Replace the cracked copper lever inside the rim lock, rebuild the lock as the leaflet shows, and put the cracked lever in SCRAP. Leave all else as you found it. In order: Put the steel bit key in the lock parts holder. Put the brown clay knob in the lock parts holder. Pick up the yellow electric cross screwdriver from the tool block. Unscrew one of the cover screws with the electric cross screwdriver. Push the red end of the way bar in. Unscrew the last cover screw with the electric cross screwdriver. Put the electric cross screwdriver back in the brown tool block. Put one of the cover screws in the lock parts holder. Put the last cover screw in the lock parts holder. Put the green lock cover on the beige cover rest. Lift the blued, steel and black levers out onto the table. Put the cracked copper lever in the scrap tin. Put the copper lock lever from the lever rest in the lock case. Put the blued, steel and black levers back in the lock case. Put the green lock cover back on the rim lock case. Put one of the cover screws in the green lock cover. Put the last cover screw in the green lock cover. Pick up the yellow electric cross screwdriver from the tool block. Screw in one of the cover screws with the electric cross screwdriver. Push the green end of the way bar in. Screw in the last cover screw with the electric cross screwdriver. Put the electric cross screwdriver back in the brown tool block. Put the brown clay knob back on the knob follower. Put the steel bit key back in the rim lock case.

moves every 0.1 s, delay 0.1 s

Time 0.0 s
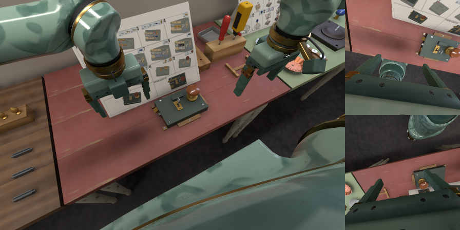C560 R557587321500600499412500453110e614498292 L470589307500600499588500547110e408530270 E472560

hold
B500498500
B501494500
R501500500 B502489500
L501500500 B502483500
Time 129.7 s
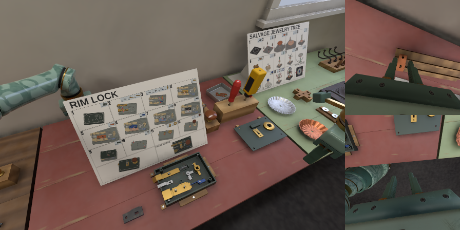C548 R593601299500600500586500551032e637540241 L412633358500600500586500551029e396558290 E500548

L500514500
L500512500
L500507500
hold
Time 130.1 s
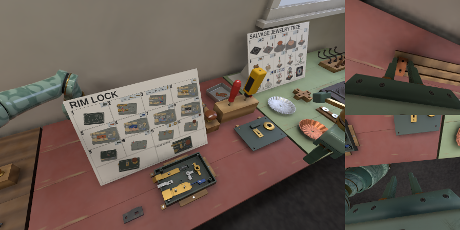C548 R593601298500600500586500551032e637540241 L412638359500600500586500551029e398560291 E500548

hold
hold
L500501499500500501471
hold
hold
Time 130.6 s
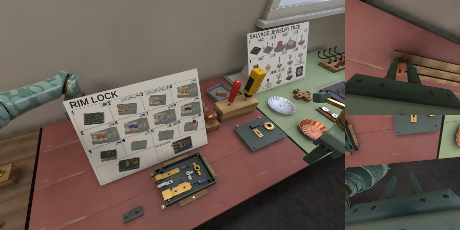C548 R593601299500600500586500551032e637540241 L412638359500600500586500551023e398560291 E500548

hold
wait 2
L500498500
L500495500
L499490499
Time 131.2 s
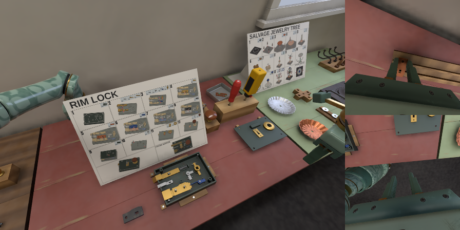C548 R593601298500600500586500551032e637540241 L412638359500600500586500551023e398560291 E500548

L498486498
L492484494500498499500
L486485489500496499500
L481489483500494500500
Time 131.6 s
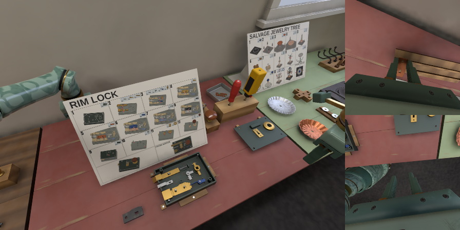C548 R593601298500600500586500551032e637540241 L409632357500600501585500553023e392556288 E500548

L480492477499493500500
L481495473499492500500
L484496473500493500500
L489498478500495500500
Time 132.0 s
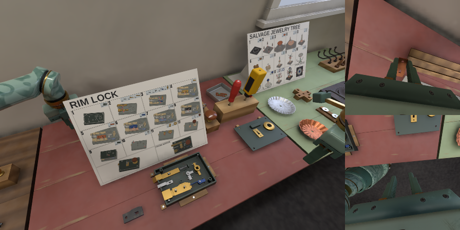C548 R593601299500600500586500551032e637540241 L402629349499600500580500560023e384554281 E500548

L494499485499496499500
L497500492
hold
hold
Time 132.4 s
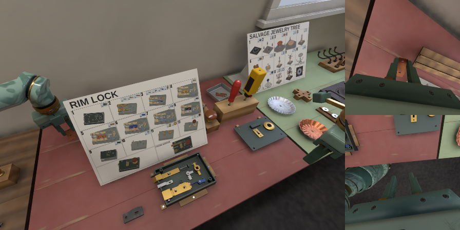C548 R593601298500600500586500551032e637540241 L399629342500600500576500565023e379553275 E500548

hold
B500499502
B499494508
B497487517
B496480526
